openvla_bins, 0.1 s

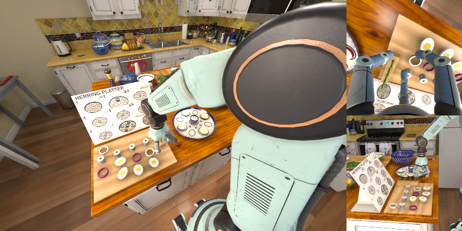R -63 144 586, 1 71 70, -93 26 -25, 56, tips 0 -36 147, 31 18 147, -31 18 147. Base. Camera 616, 0 -72 -70

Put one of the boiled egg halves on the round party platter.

121 139 122 128 128 128 100 128 128 128 128 128 128 128 128 128 128 128 128
